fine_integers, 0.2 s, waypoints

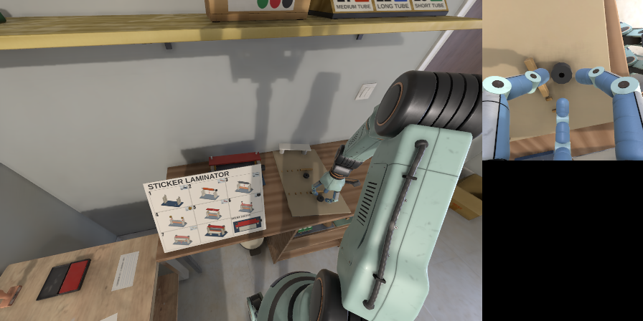R 335 -295 58, -1 -1 -100, -51 86 -1, 40, tips 0 -27 146, 23 13 146, -27 15 146. Base. Camera 47 188 715, 67 -19 -72, -27 -96 0
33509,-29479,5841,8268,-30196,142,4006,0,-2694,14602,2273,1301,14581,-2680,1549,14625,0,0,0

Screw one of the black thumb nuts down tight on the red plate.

33519,-29448,5846,8283,-30193,174,2559,0,-2894,14702,2473,1401,14681,-2480,1449,14725,-14,-12,0
